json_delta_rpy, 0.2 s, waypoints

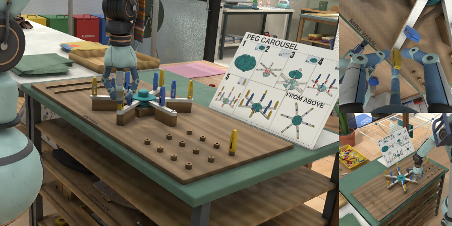R 358 66 941, 3 -3 -100, 41 -91 4, 28, tips 0 -21 146, 20 10 146, -20 11 146. Base. Camera -295 -907 1302, 62 71 -32, 77 -63 8

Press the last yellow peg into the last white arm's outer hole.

{"arm": {"position": {"x": 0.0, "y": 0.0, "z": -0.1}, "grip": 0.21, "thumb": {"thumb_x": 0.0, "thumb_y": -1.1, "thumb_z": 0.2}, "index": {"index_x": 0.2, "index_y": 1.2, "index_z": 0.1}, "middle": {"middle_x": -0.3, "middle_y": 0.5, "middle_z": 1.0}}}
